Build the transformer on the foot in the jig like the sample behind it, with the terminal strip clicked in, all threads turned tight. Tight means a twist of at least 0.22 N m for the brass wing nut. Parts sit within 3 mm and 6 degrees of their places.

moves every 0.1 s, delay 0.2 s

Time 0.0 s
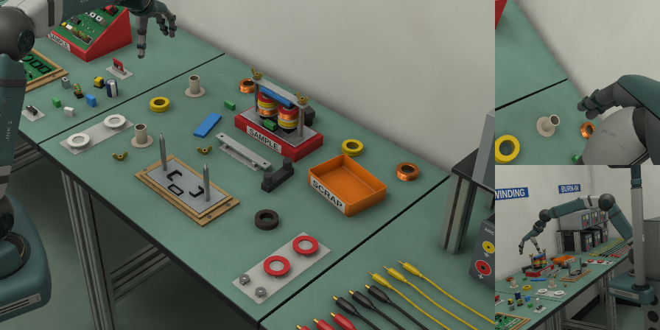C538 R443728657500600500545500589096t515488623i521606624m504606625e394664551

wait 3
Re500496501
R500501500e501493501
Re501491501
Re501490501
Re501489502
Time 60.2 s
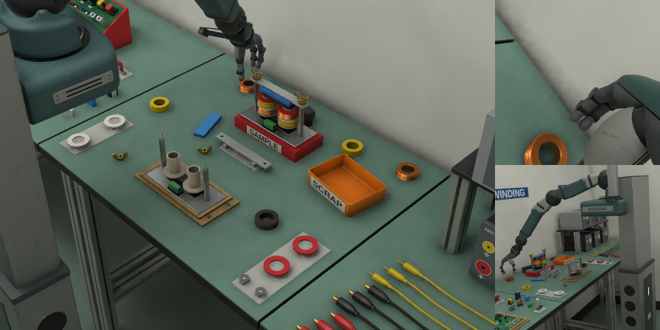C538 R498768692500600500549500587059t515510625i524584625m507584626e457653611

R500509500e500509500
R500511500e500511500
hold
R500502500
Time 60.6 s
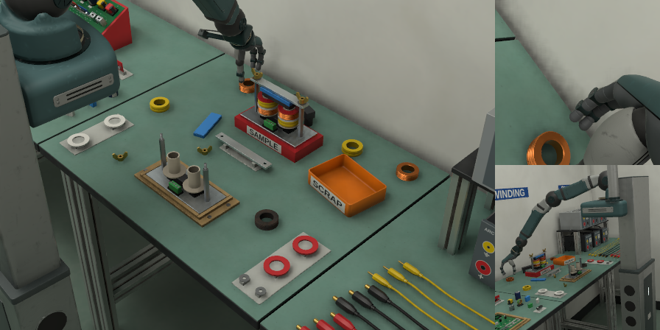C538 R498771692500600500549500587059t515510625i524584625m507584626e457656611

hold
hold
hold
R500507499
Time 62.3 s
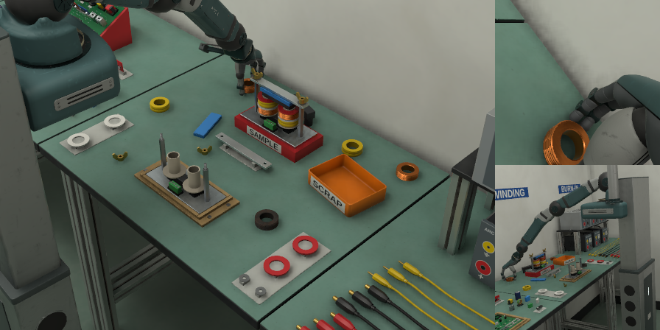C538 R498779692500600500549500587054t515512625i524581625m506581625e455668608

Rt500504500i500495500m500495500
R500499500i500499500m500495500
Ri500499500m500499500
R500499500t500512498i500496499m500496498
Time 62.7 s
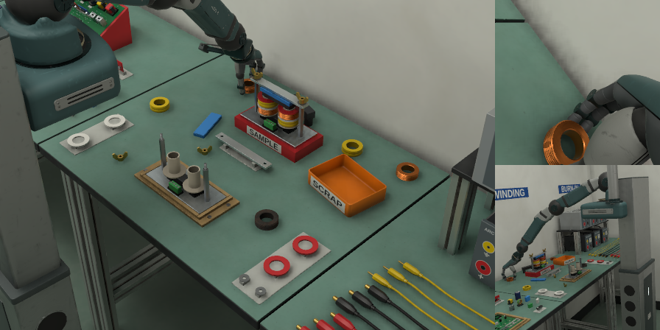C538 R498779692500600500549500587047t515514625i524577626m506576626e455667608

Rt501519497i499491499m500493498
Rt501520496m500491497
R500498500t501520496i499489498m500489497
R500490500
R499482498
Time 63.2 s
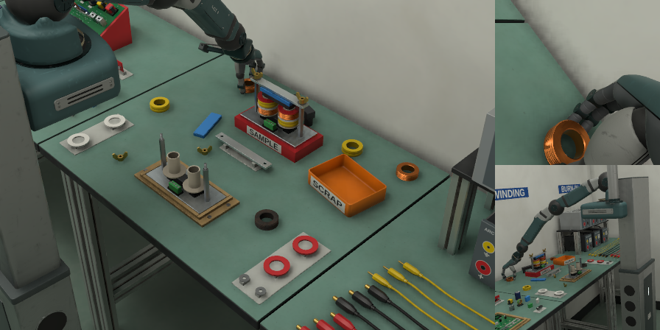C538 R498779692500600500549500587044t515517624i524576625m506577625e455667608

R496481490
R491483479500501500500
R485483466
R481482456
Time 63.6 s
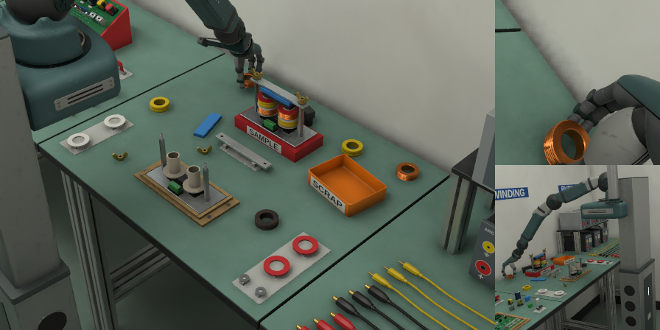C538 R497773689500600500549500587044t515517624i524576625m506576625e458651612

R479483451499501500500
R478484449499502501500
R478485449499502501500
R479486450499502500500
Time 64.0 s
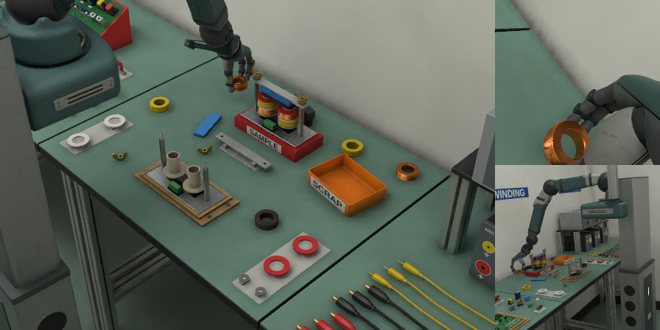C538 R489765671501600501551499586044t515517624i524576625m506576625e460630612

R479486450499502500500
R478487450499502501500
R478487450499502501500
R479487449500503500500t502520496
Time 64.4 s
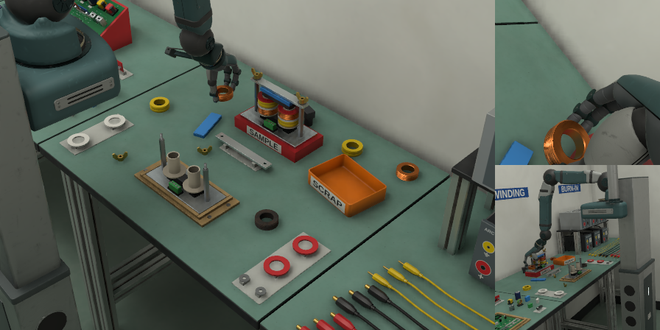C538 R481759649500600501553499585044t515517624i524576625m506576625e461618609

R479487450500503500500
R478488450499503500500
R479488450499503500500
R479488449499504500500
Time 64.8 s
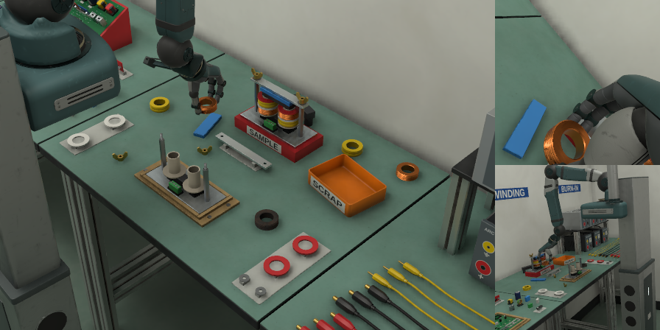C538 R472753627500600501556499583044t516517624i524576625m506576625e463612606

R479489449500505500500
R479490450500505500500
R481493456499505501500
R484498464499504501500
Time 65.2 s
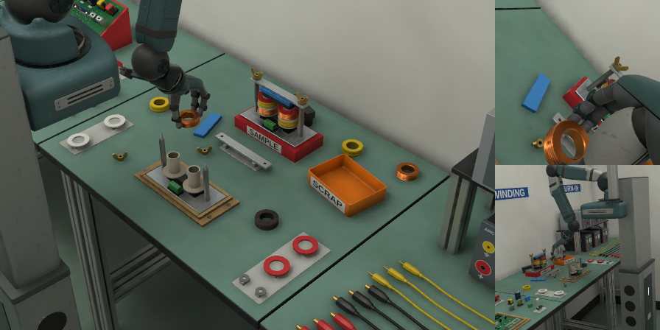C538 R463748605501600501561499579044t516517624i524576625m506576625e467613603

R490507477500503500500
R496516488
R499521496
R500522499
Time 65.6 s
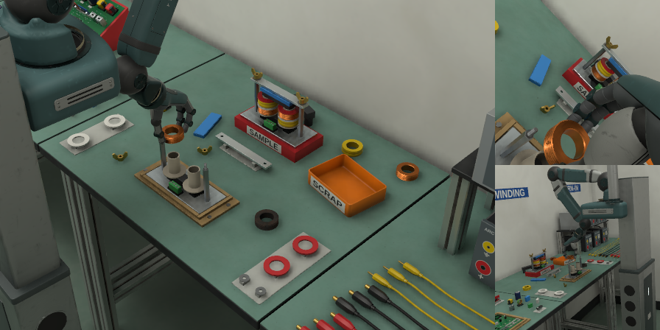C538 R457749592500600501566499575044t516517624i524576625m506576625e471622602

R500514500
R501505500
hold
hold
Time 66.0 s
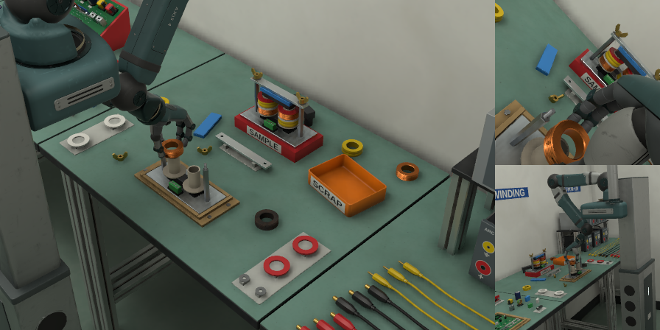C538 R457756592500600500566499575044t516517624i524576625m506576625e472629603

R500501500500501501500
R500503500
R501505500
R501506500
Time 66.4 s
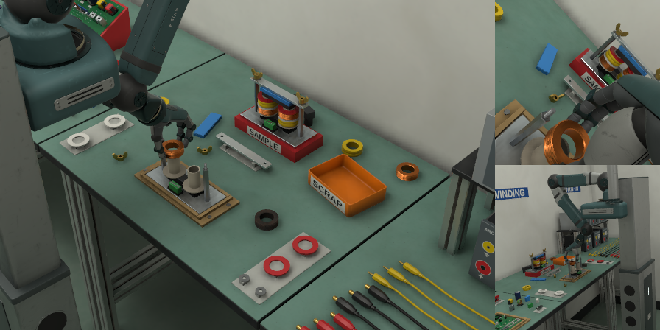C538 R457757592500600500566500575044t516517624i524576625m506576625e472630603

R500508500
R500511500
R500515500
R500518500
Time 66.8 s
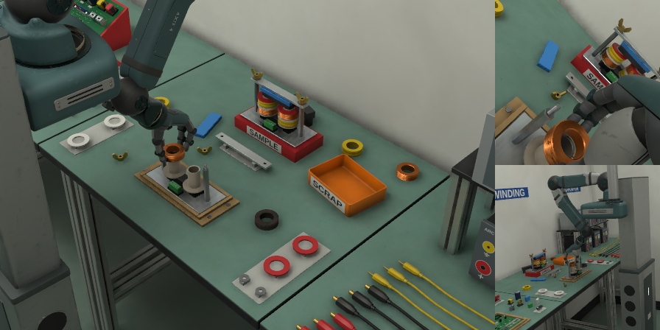C538 R457760592500600500566500575044t516517624i524576625m506576625e472633603

R500519500
R500516500
R500510500
hold
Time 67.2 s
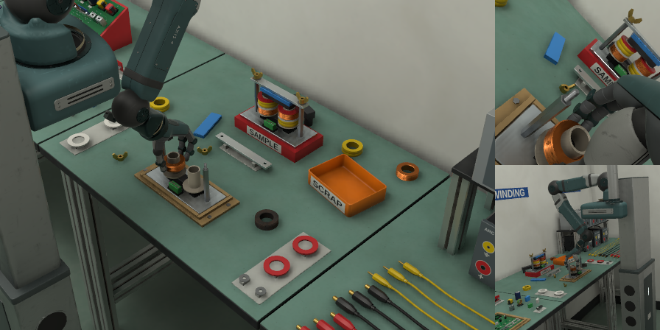C538 R457768592500600500566500575044t516517624i524576625m506576625e472641603

hold
hold
hold
hold
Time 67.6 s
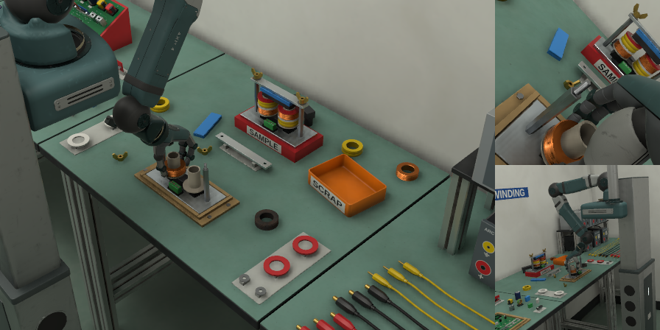C538 R457770592500600500566500575044t516517624i524576625m506576625e472642603

hold
Rt501516498i499492499m500492499
R500499500t500505500i499497500m500497500
R500498500t500499500i500501500m500501500
R500496500t500497500i500503500m500503500
R500486500t500496500i500505500m500505500
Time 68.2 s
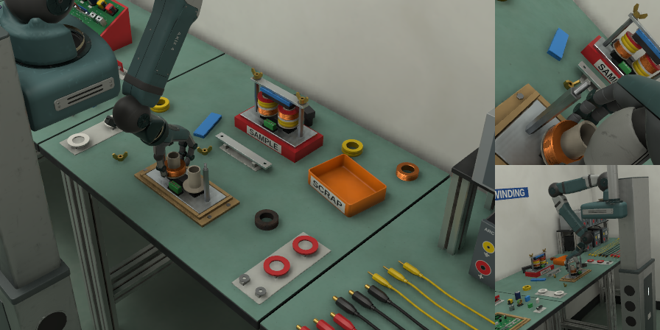C538 R457769592500600500566500575046t516515625i524576625m506577625e472642603

R500474500t500494500i500507500m500507500
R500463500t500496500m500505500
R500458500i500503500
R499463503
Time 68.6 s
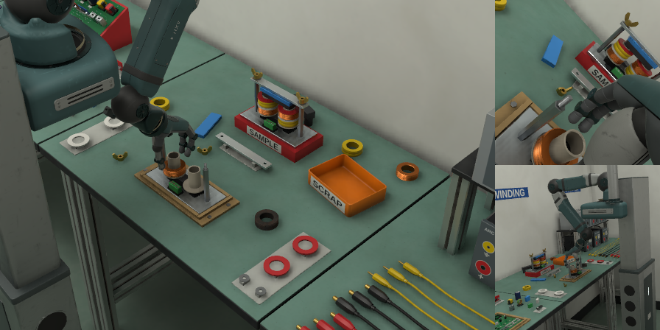C538 R457759592500600500566500575058t516510625i524583625m506583625e472632603

R498472507500498501500
R496480520499494500500
R494486533500489500500
R491494544500487500500
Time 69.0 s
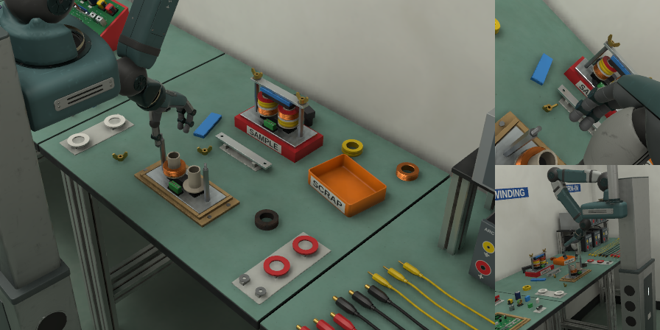C538 R457746596499600500563500578059t516510625i524584625m506584625e468615603

R490502551500486500500
R489507554500487500500
R489509554500488500500
R488511554500489500500
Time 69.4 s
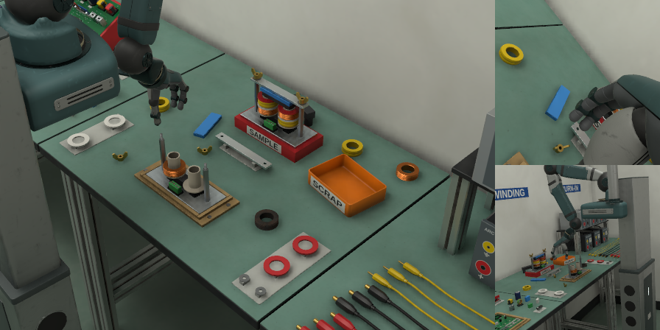C538 R452746616500600500547501588059t516510625i524584625m506584625e454608610

R488513554501491500500
R489516553501492500500
R489518551501492500500
R489523548500493500500
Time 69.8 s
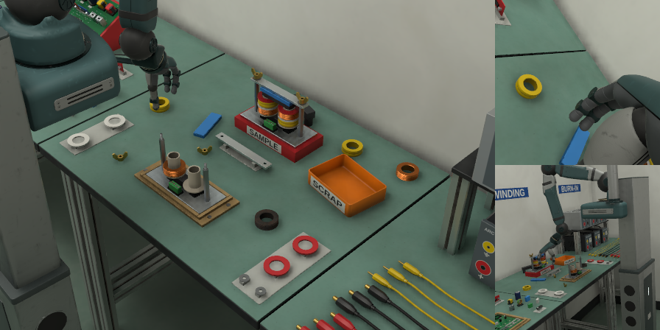C538 R447752639500600500534500594059t516510625i524584625m506584625e443611616

R490528545500494500500
R491530542501495500500
R492528538501496500500
R493524532501497500500
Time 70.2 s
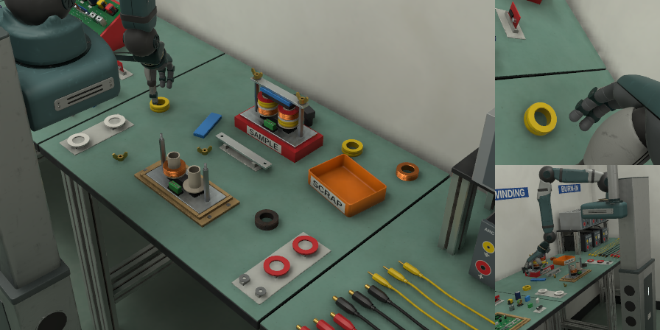C538 R443764659500600499525501597059t516510625i524584625m506584625e437623620

R495518524501498500500
R497510513
R499503504
hold
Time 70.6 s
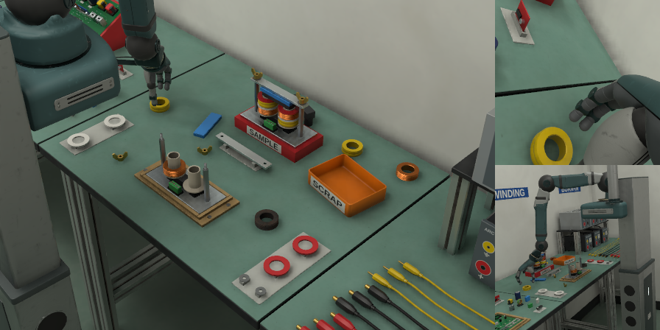C538 R440772669500600500521500598059t516510625i524584625m506584625e434633622

hold
R500507500
R500515500
R500518499
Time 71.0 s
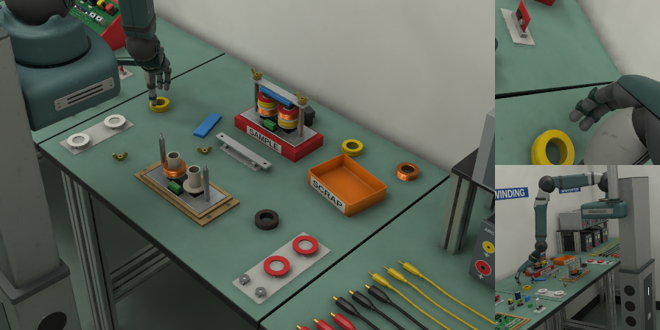C538 R440773669500600500521500598059t516510625i524584625m506584625e434634622

R500515500
R500509499
R500503499
hold
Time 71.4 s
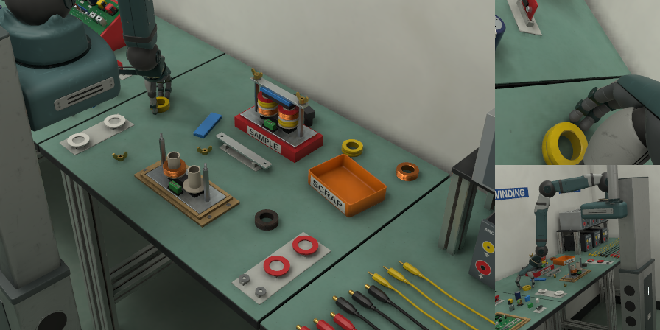C538 R440779669500600500521500598059t516510625i524584625m506584625e434640622

R500500500
Rt500505500i500495500m500495500
hold
Ri500495500m500495500
Rt499504500i500495500m500495500
Rt499504500i500495500m500495500
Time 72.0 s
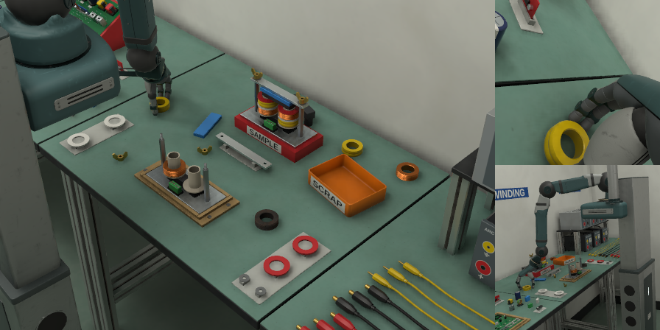C538 R440779669500600500521500598051t516513625i524580625m506580625e434640622

Ri500495500m500495500
Ri499498500m500499500
Rt501511498i499496499m500496498
Rt502519496i499492498m500493497
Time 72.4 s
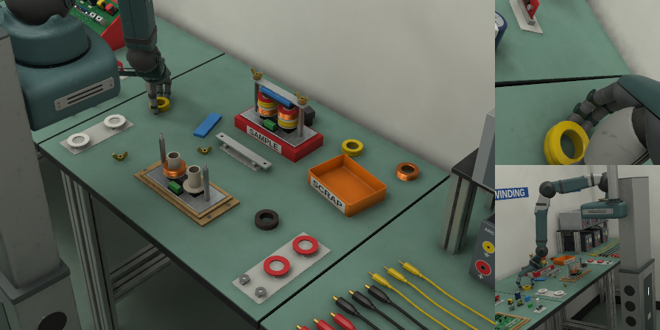C538 R440779669500600500521500598047t515514625i524576626m506576626e434640622

Rt502520496i499491498m500491497
R500498500t502520496i499489498m500489497
R500488500m500489498
R501477498
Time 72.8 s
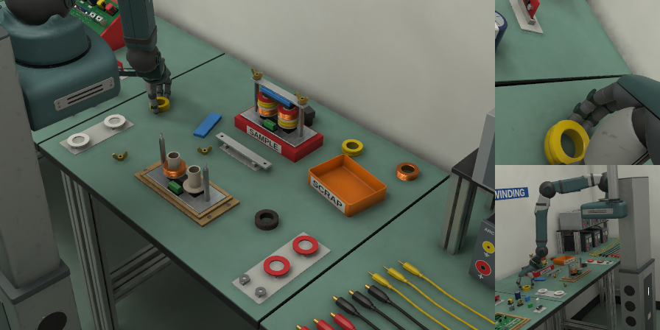C538 R440779669500600500521500598044t515517624i524576625m506576625e434640622

R503471489500501500500
R506468480500502500500
R510468469500504500500
R512469460500505500500
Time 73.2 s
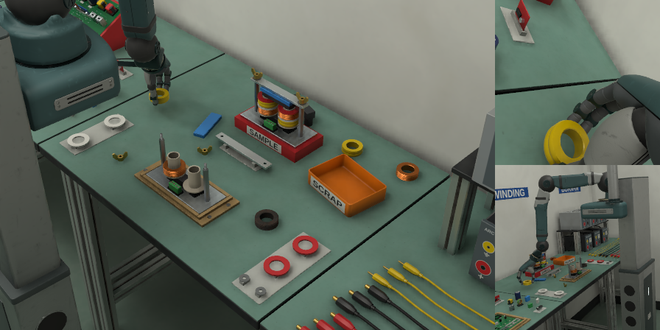C538 R442768665500600501523499597044t516517624i524576625m506575625e436628622

R514472455499506500500
R515475453499507500500
R515478452499508500500
R515479451500509500500
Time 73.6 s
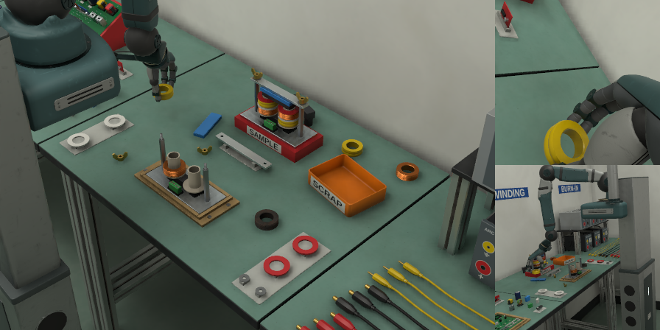C538 R448755647500600501531500595044t516517624i524576625m506575625e442614617

R516481450500510500500
R517482449499510500500
R517484449499511500500
R517488449500512500500
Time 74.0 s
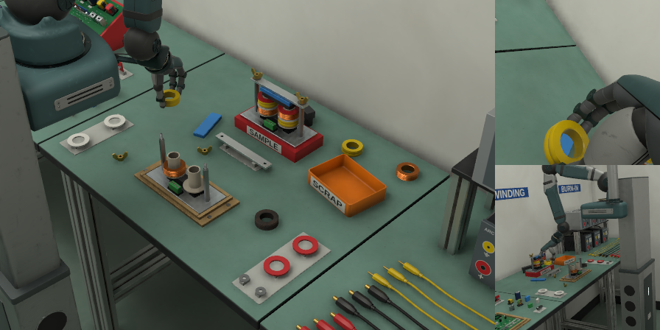C538 R454747626500600501545500590044t516517624i524576625m506575625e451607611

R517494449500513500500
R516502451499514500500t500520496
R515511454499514500500
R515519455500515500500
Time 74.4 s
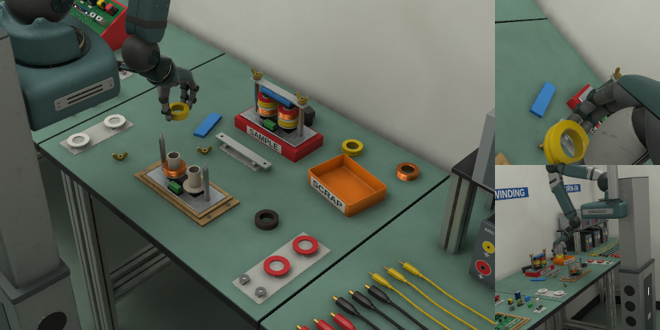C538 R461744605500600501561500579044t516517624i524576625m506575625e465608603

R514522457500515500500
R513521459499515500500
R512518463499514500500
R509514471500511500500
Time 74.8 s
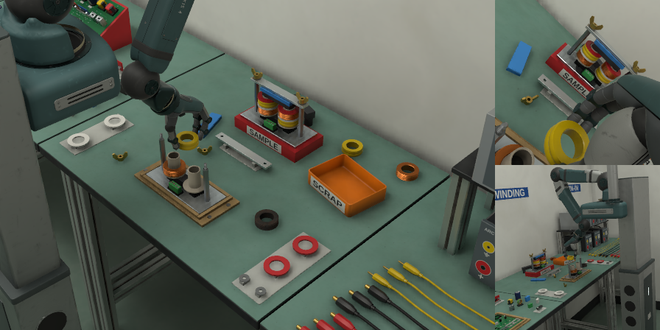C538 R467752587500600500577500564044t515517624i524576625m506576625e480622593

R505508483500507499500
hold
hold
hold
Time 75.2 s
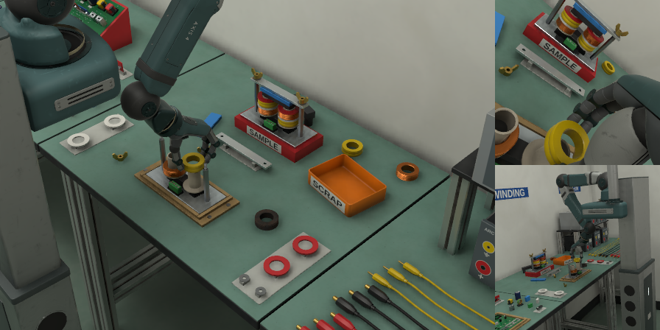C538 R470756579500600501584500555044t515517624i524576625m506576625e487629586

R501501499
R501503499
R500505499
R500506500
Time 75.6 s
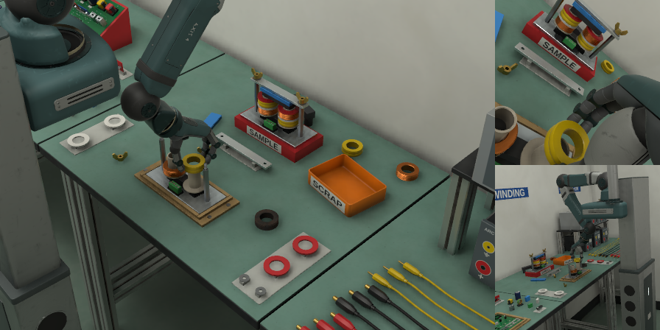C538 R470757579500600500584500555044t515517624i524576625m506576625e487629586

R500508500
R500511500
R500515500
R500518500
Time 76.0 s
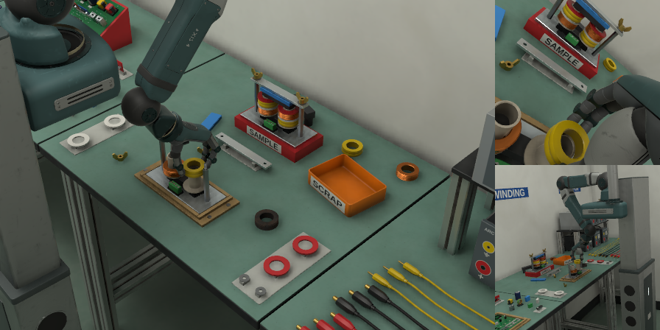C538 R470761579500600500584500555044t515517624i524576625m506576625e487633586

R500519500
R500517500
R500510500
hold
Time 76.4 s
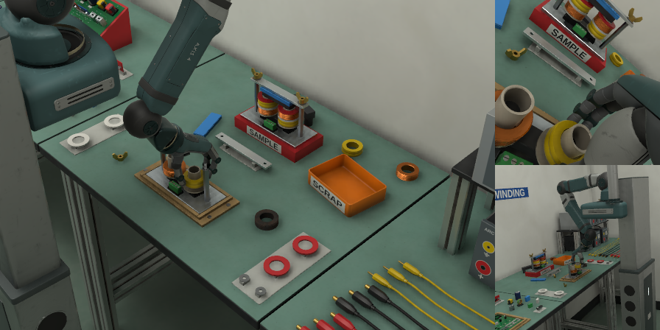C538 R470769579500600500584500555044t515517624i524576625m506576625e487641586

hold
hold
hold
Rt501510499i499495500m500495499
R500499500t501500500i500499500m500499500
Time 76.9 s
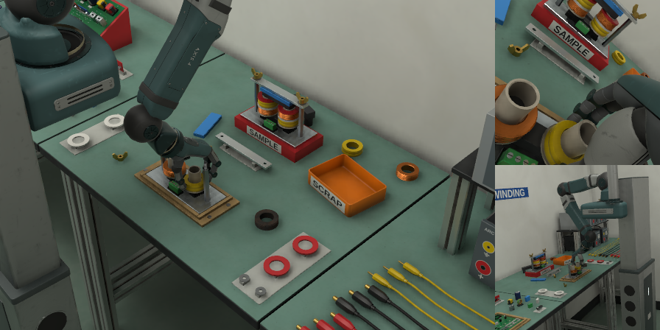C538 R470769579500600500584500555044t515517624i524576625m506576625e487642586

Rt500498500i500502500m500502500
R500497500t500496500i500504500m500504500
R500489500t499493500i500509500m500510500
R499480501500499500500
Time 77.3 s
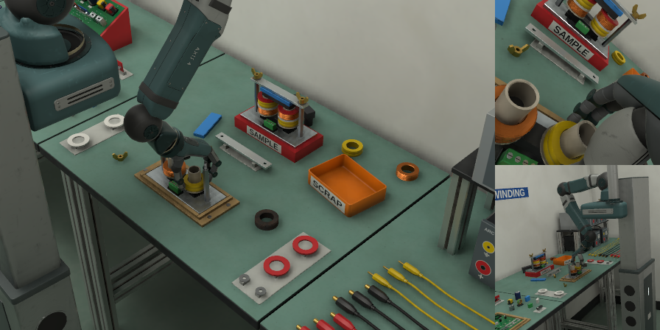C538 R470769579500600500584500555049t515514624i524578625m507578626e487642586

R496476505500497500500t500496500i500504500m500505500
R492476511500494500500
R485477521500489500500
R478478529500485500500
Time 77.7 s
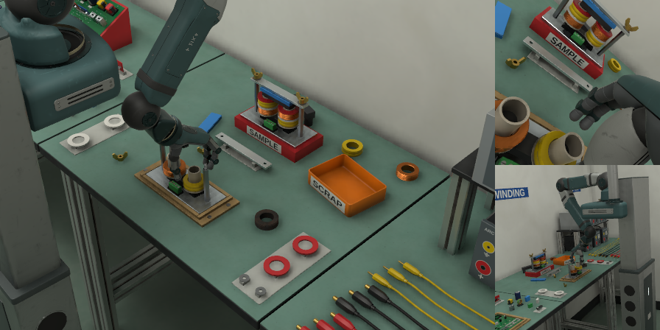C538 R468760581500600500581500559062t515508624i524585625m507585626e485632589

R474482533500483500500
R473485535500482500500
R472488536500482500500
R471490538501482500500
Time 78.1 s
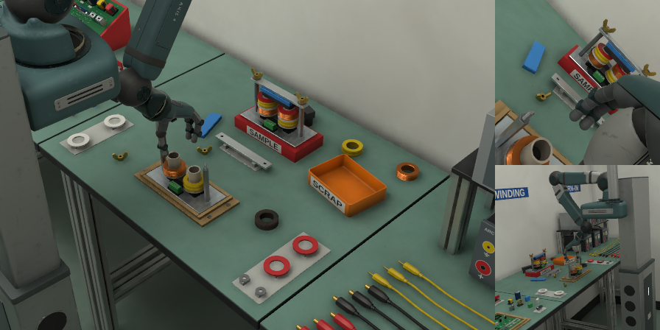C538 R458751594501600500564500577061t515508624i524585625m507585626e471622603

R469491540501482500500
R468492541501482500500
R467494541500483500500
R467498541500485501500
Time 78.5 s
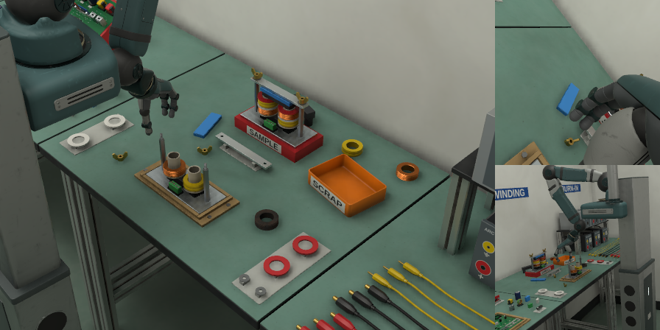C538 R445748610501600501541499591061t515508624i524585625m507585626e451614613

R468503540501486501500
R470509538501487500500
R473517533500490500500
R476524529500492501500
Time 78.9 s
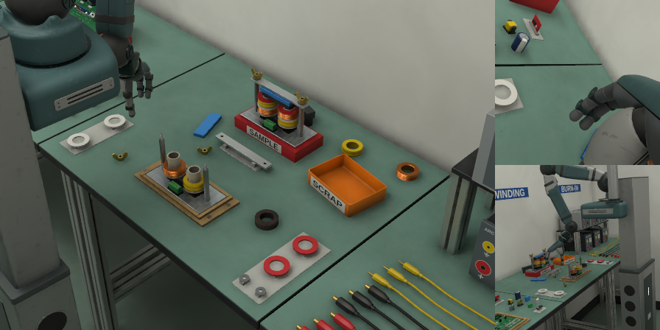C538 R432749627501600501521499598061t515508624i524585625m507585626e434611618

R478529528501493500500
R478532528501493500500
R478530526500493500500
R481526523500494500500
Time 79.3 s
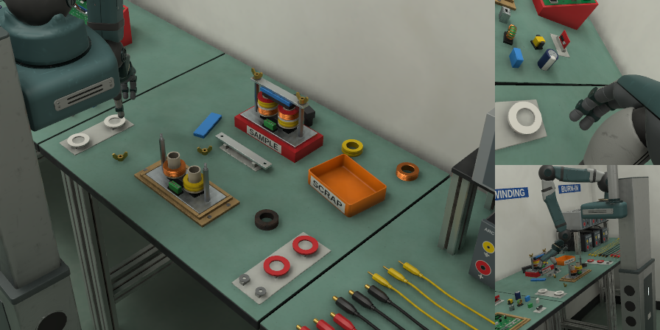C538 R422761639500600502510498600061t515508624i524585625m507585626e424621622

R484523520501495500500
R486520517501496500500
R491511510
R497503504
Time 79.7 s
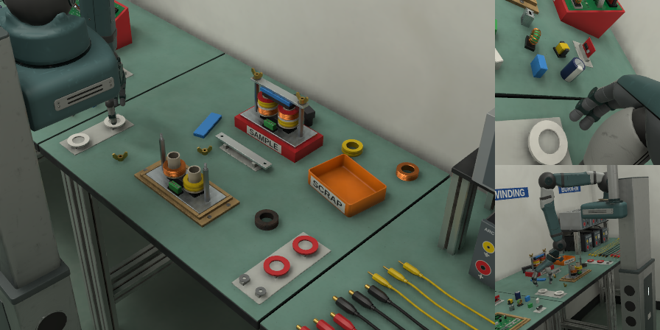C538 R415771648500600502502498600061t515508624i524585625m507585626e418631624

R499500500
hold
hold
hold
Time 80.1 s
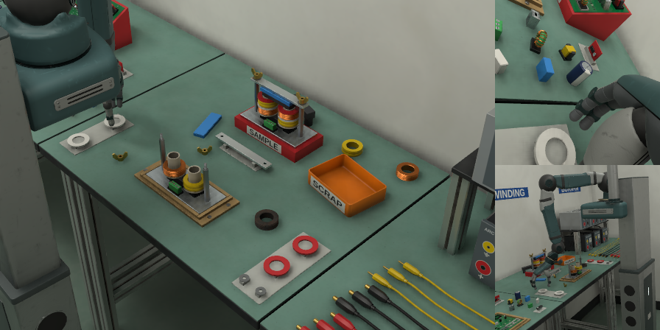C538 R414772649500600502501498600061t515508624i524585625m507585626e417632624

R500506500
R500512500
R500514500
R500512500
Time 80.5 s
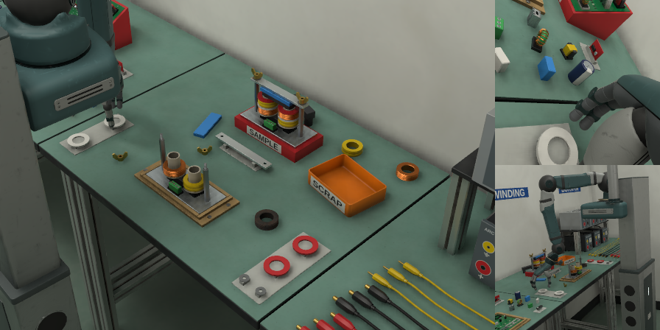C538 R414775649500600502501498600061t515508624i524585625m507585626e417635624

R500507500
hold
hold
hold
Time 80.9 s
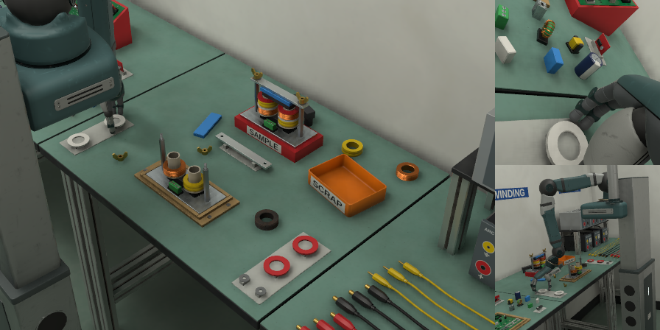C538 R414778649500600502501498600061t515508624i524585625m507585626e417638624

Rt500506500i500495500m500495500
hold
Ri500495500m500495500
Rt500504500i500495500m500494500
Rt500504500i500495500m500494500
Rt500499500i500495500m500494500
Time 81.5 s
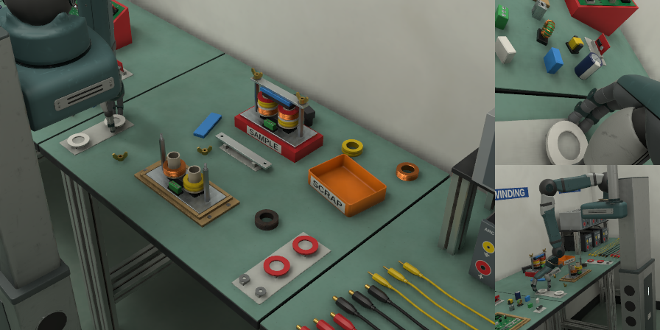C538 R414778649500600502501498600050t515514625i524579625m506579626e417638624

Rt500505500i499499500m500498499
Rt501514498i499496499m500496498
Rt501523496i499493498m500493497
Rt501522496i499491499m500491498
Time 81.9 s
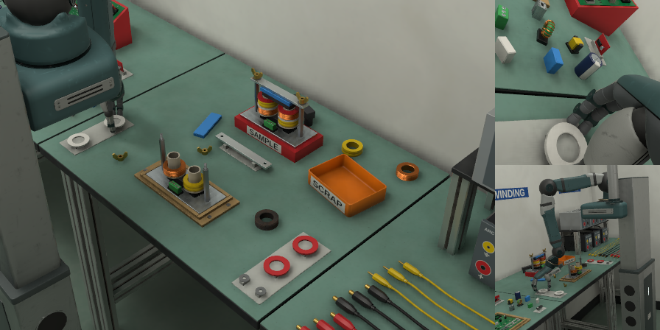C538 R414778649500600502501498600048t515514625i524577626m506577625e417638624

R500492500t501522496i499488498m500488497
R500479500
R500465500
R500456500
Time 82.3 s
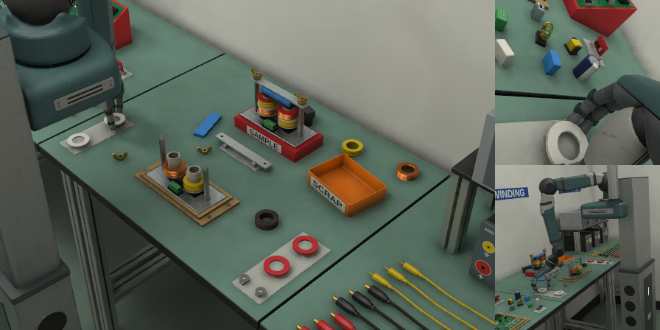C538 R414774649500600502501498600046t515516624i525577625m506577625e417634624

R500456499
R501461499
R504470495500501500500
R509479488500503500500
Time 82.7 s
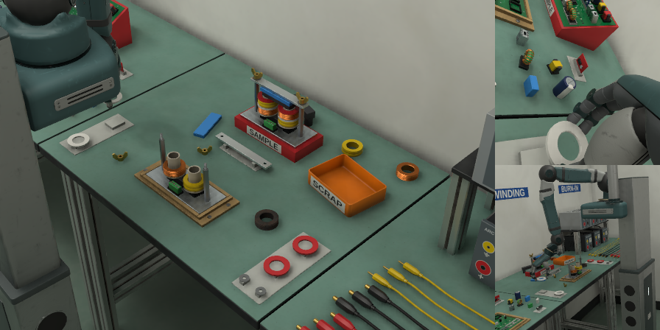C538 R414754649500600502501498600046t515516624i525577625m506577625e418616622

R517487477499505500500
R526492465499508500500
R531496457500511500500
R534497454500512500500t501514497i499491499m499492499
